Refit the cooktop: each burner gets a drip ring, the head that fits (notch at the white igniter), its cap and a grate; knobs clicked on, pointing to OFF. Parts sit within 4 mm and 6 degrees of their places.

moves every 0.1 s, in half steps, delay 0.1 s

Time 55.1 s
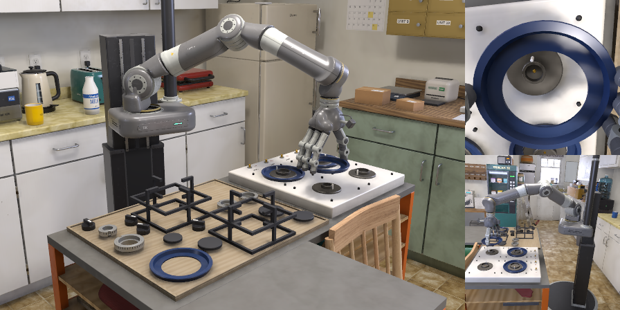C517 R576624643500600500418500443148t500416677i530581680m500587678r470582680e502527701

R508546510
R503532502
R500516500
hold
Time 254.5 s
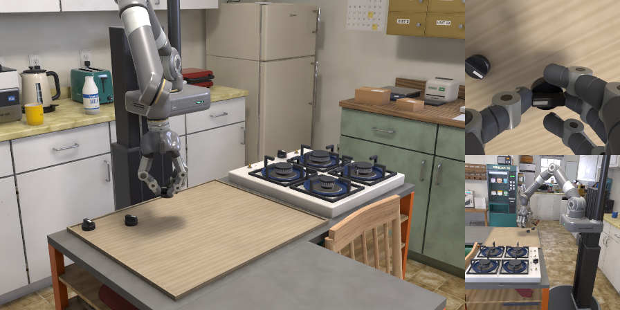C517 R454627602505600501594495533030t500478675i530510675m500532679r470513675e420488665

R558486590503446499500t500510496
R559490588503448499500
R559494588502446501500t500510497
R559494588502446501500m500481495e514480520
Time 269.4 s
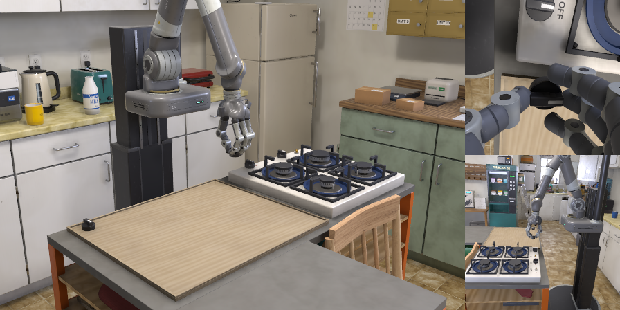C517 R504622683504600496575494434030t500476676i530514676m500530679r470514676e460466708

R569498580501506498500
R566502581500506500500
R567504579502506501500e539510521
R564508577503506499500e541512517
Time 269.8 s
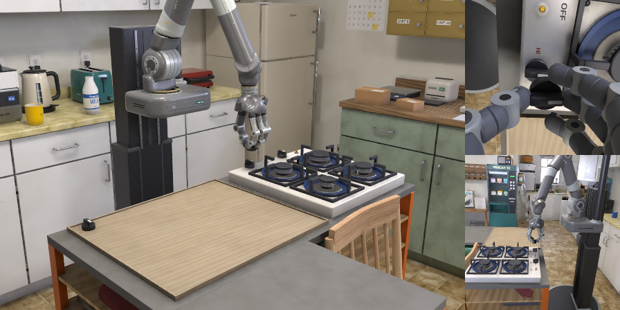C517 R519622701503600496572495431030t500476676i530514676m500530679r470514676e469467715

R560512571501506498500e546516520
R549518559501504498500
R530524539
R515520518501502498500
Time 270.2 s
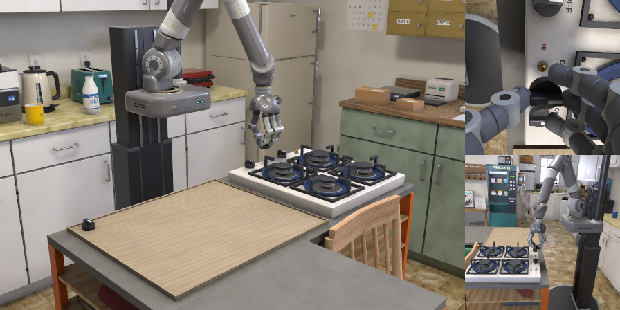C517 R530627714503600496569495428030t500476676i530514676m500530679r470514676e479471719

R505510503
R500502500
hold
hold
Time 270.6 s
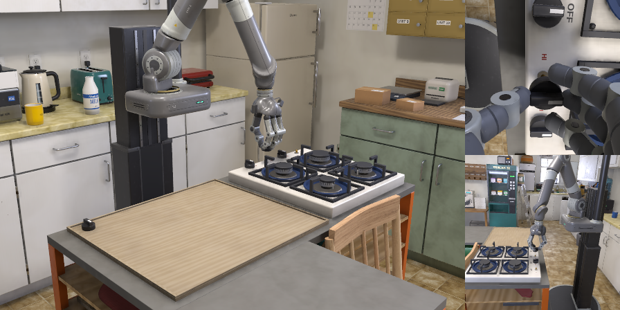C517 R531627714504600496569495428030t500476676i530514676m500530679r470514676e480472719

R500516500497498498500
R498534499496496495500
R500540500
R500534500
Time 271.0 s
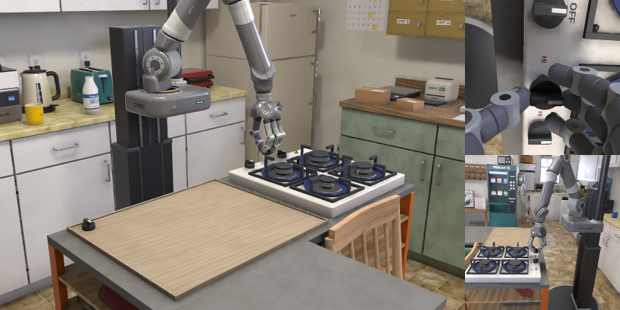C517 R531633714506600495570492429030t500476676i530514676m500530679r470514676e485475720

R499520497
R498508499
R500506500
R500508500
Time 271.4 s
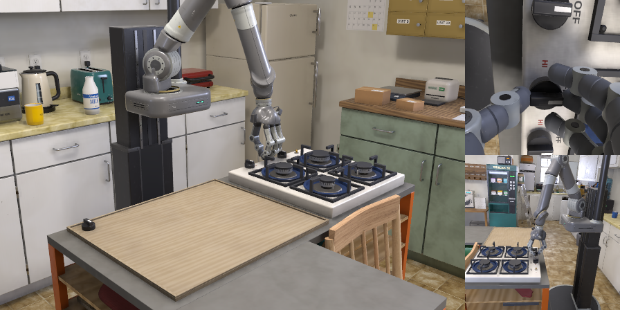C517 R531637714506600495570492429030t500476676i530514676m500530679r470514676e488477720

R500506500
R500506500
hold
hold
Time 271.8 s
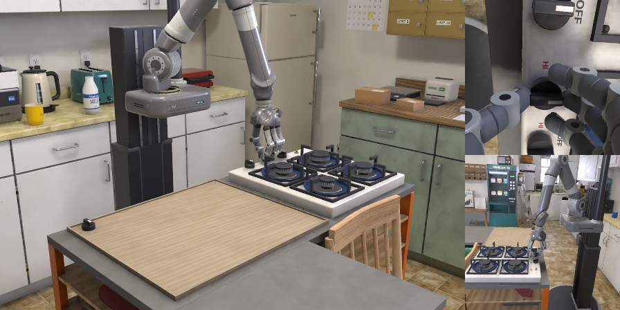C517 R531638714506600495570492429030t500476676i530514676m500530679r470514676e489477720

hold
R500506500
R500512500
R500516500
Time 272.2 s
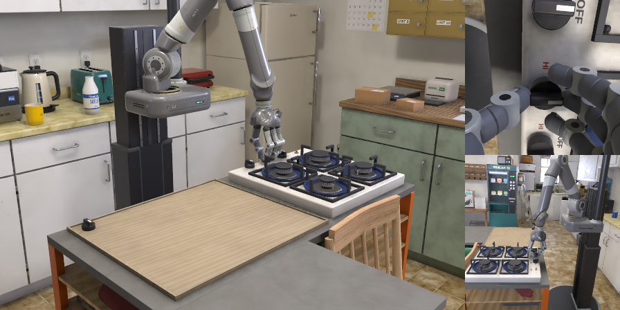C517 R531639714506600495570492429030t500476676i530514676m500530679r470514676e490478721

R500516500
R500520500i500499499m500479493r500499499
R500522500t500517493m500483496
Rt500518493i500498499m500482496r500498499
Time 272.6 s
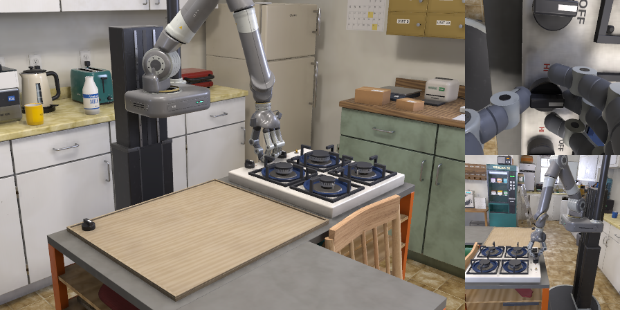C517 R531640714506600494570492429030t500477675i530513675m500530678r470513675e491479721

R501514498t500519493i500498499m500480496r500498499
R502506497
R502496497
R504492498i500499500r500499500
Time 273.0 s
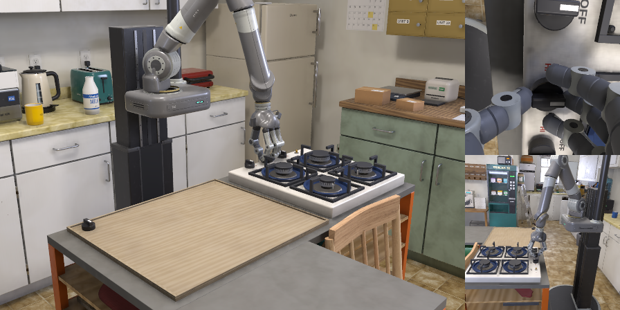C517 R530639714506600494570492429030t500478675i530512674m500531679r470512674e490478721

R503492499
R503492499
R503492499500500500500
Rt500517493i500501501m500480495r500501501
Rt500516494m500481495
Rt500512496m500486497
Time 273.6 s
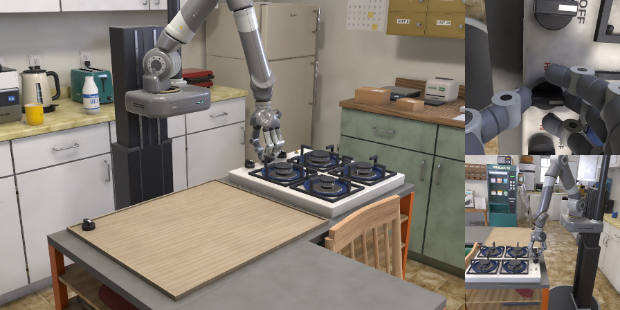C517 R531639714506600494570492429031t500477676i530512675m500531680r470512675e490478721

R501498498t500504499m500495499
R501500498t500500499i500500499m500501500r500500499
R501500498t500498499i500502499m500502499r500502499
Rt500498500i500503500m500503500r500503500
Rt500497500i500505501m500505500r500505501
R500500500t500488500i500517502m500509499r500517502
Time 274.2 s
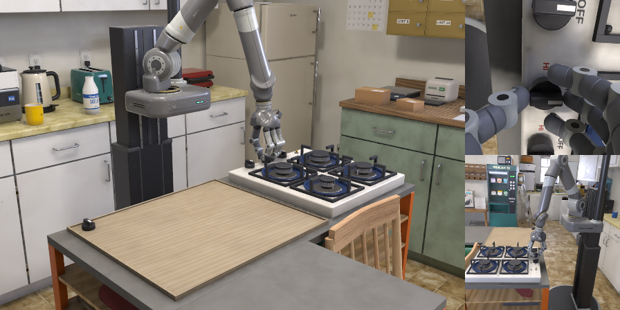C517 R531639714506600494570492429038t500474676i530515675m500534680r470515675e490478721

Rt500485500i500520503m500507499r500520503
Rt500490500i500516502m500501499r500516502
Ri500509501m500497499r500509501
R500498500t500502500i500502501m500495499r500502501
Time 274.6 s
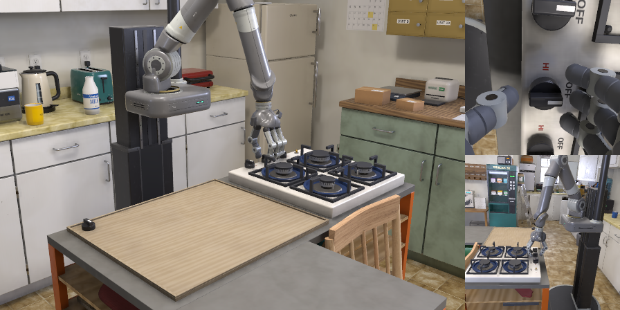C517 R531639714506600494570492429054t500461676i530535678m500538678r470535678e490478721

R500482500m500499499
R498462496500504500500t500506499i500496500m500498500r500496500
R482444483500518500500t500502500i500499500r500499500
R465436465500534500500m500497500
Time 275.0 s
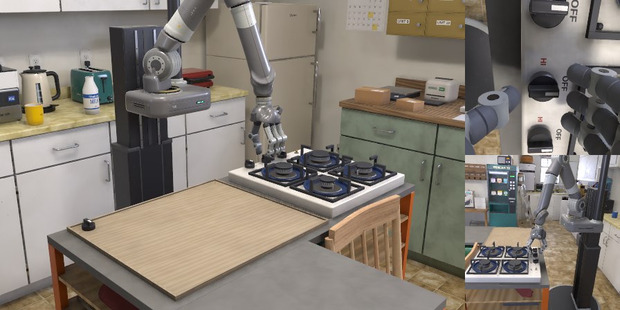C517 R529631712506600494566492425048t500465676i530533678m500536678r470533678e483473721

R445448447500546500500t500499500
R430466433502552501500
R425480426502552501500
R425488423501552503500
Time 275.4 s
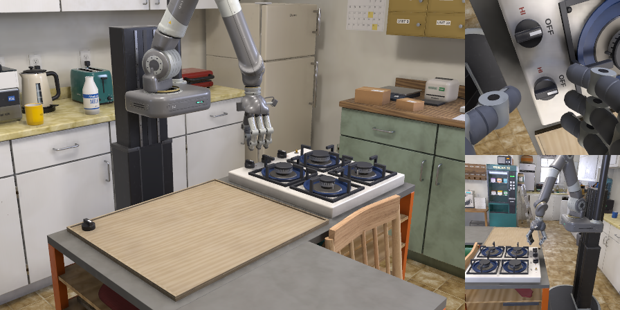C517 R513622697503600493529492405047t500464676i530533678m500534678r470533678e469466719

R424494425499550502500
R422498424499548502500
R423502422499548502500
R423504422500550500500
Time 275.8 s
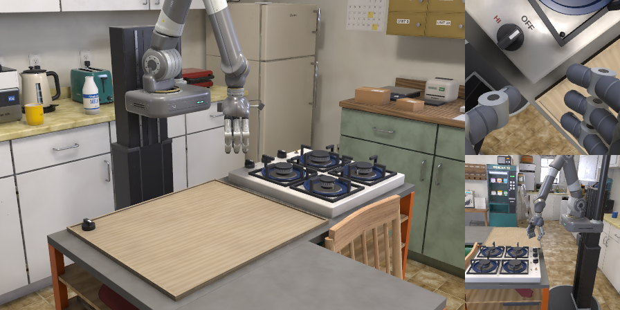C517 R498622682500600493496493400047t500464676i530533678m500534678r470533678e463465715

R424504425500550500500
R424506425499550502500
R422506424499550502500
R423506422499550502500
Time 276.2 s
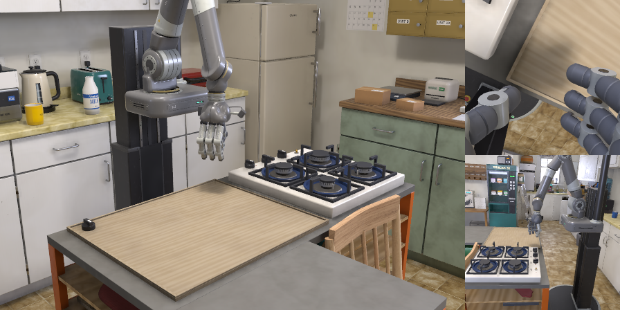C517 R481623665498600494459493409047t500464676i530533678m500534678r470533678e459466707

R423504422499550502500
R422504424499550502500
R424504425500548500500e484514453
R424506425500548500500e483516450
